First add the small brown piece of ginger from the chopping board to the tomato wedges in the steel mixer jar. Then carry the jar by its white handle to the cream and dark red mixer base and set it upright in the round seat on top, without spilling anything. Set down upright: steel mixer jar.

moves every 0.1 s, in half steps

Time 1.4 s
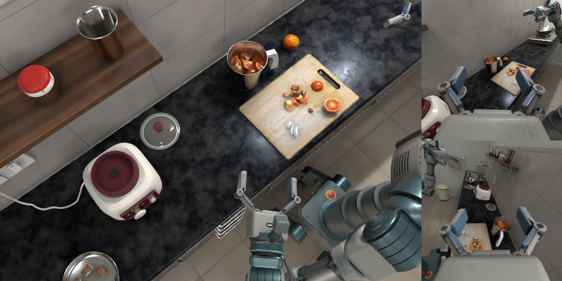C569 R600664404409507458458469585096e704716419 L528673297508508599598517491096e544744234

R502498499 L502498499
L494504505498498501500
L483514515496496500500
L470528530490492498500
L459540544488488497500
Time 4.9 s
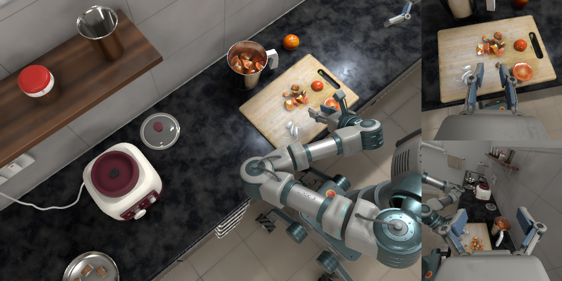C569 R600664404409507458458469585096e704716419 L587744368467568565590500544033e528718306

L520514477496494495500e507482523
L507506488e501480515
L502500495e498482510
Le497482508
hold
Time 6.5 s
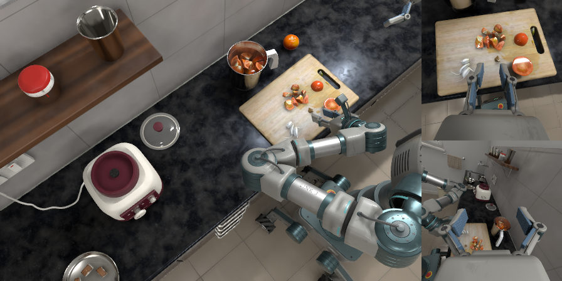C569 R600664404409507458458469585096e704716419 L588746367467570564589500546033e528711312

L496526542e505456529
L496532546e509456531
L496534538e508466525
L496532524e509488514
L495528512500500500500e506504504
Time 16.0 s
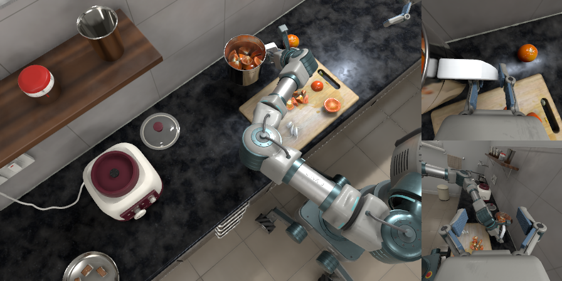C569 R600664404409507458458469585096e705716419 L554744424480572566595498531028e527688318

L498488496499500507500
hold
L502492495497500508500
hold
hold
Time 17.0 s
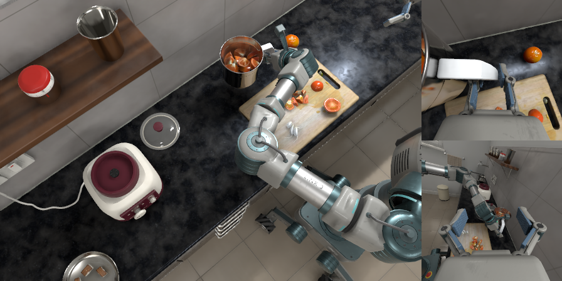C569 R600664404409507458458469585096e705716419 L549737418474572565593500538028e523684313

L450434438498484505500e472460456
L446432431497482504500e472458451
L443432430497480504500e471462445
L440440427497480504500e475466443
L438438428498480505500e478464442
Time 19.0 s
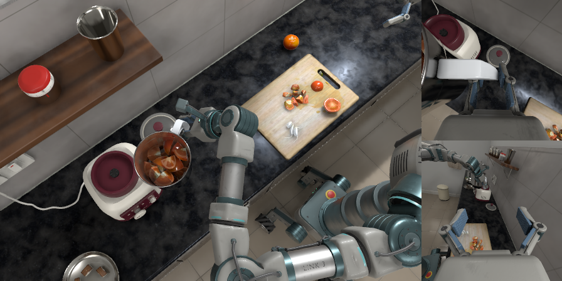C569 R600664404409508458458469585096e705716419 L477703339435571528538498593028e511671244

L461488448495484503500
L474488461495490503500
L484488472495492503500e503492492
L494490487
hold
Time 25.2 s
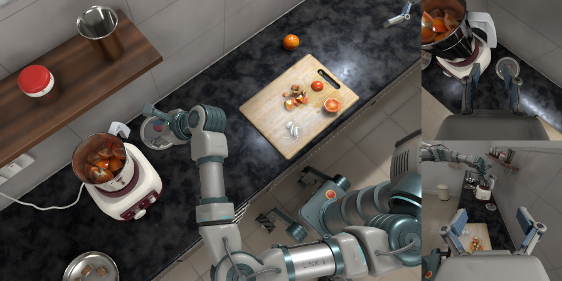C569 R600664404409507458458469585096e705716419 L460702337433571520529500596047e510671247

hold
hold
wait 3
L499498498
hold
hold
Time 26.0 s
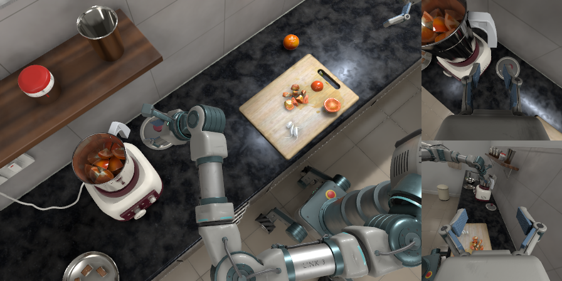C569 R600664404409507458458469585096e705716419 L460702337433572520528500596047e510671247

hold
hold
hold
hold
hold
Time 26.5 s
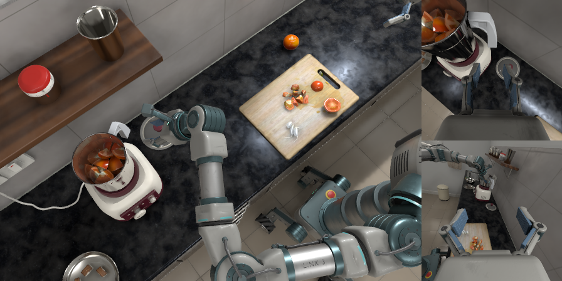C569 R600664404409507458458469585096e705716419 L460702337433572520528500596047e510671247

hold
hold
hold
hold
hold
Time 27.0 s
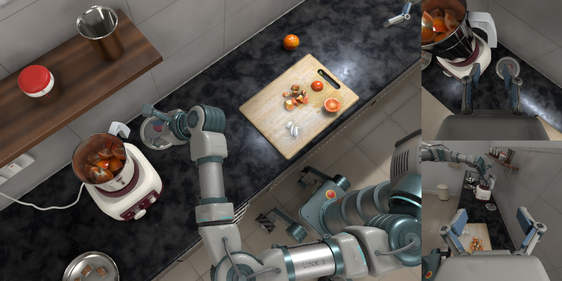C569 R600664404409507458458469585096e705716419 L460702337433572520528500596047e510671247

done
